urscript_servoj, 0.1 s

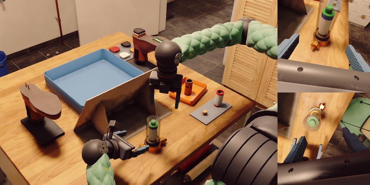R joints 74 33 -79 129 -99 100 150, 539 -15 247, 1 0 -100, -83 -56 -1, 80. L joints 2 28 -12 124 -96 75 -52, 566 110 119, 8 -90 -42, -100 -9 0, 104. Torso joints 747. Camera -67 692 993, 58 -55 -60, -69 -73 1
servoj([1.2975, 0.5820, -1.3728, 2.2584, -1.7345, 1.7495, 2.6104]) # right
rq_move(70) # right
servoj([0.0330, 0.4937, -0.2031, 2.1661, -1.6797, 1.3125, -0.9059]) # left
rq_move(13) # left
set_torso([0.747])

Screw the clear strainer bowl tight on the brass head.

servoj([1.3182, 0.6011, -1.3527, 2.3117, -1.6837, 1.7654, 2.6489]) # right
servoj([0.0267, 0.5287, -0.1535, 2.1805, -1.6240, 1.3333, -0.9043]) # left
